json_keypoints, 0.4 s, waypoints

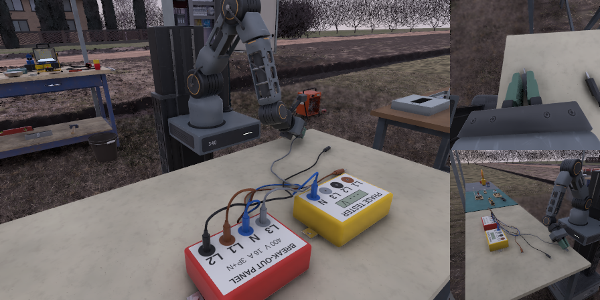R 374 213 884, -9 83 -55, 99 13 4, 11. Base. Camera 995 -531 1231, -76 50 -40, 56 83 -3
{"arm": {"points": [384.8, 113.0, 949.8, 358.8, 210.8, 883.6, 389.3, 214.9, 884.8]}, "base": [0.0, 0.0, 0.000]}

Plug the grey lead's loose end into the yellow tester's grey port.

{"arm": {"points": [418.8, 101.0, 1060.3, 397.3, 178.0, 970.3, 414.9, 186.0, 975.1]}, "base": [0.1, 0.0, 0.000]}
